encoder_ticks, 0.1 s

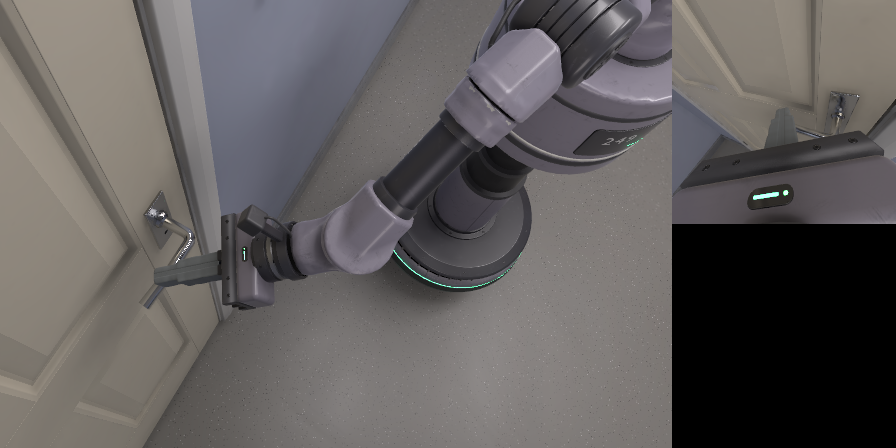R joints 66 67 64 -107 37 -70, 225 -762 1076, -20 -84 -50, -97 23 0, 0. Torso joints 283. Camera 472 -710 1907, -29 20 -93, 29 95 11
2795,2811,2771,834,2471,1250,0,283

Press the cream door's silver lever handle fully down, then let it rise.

2794,2808,2774,832,2472,1252,40,283
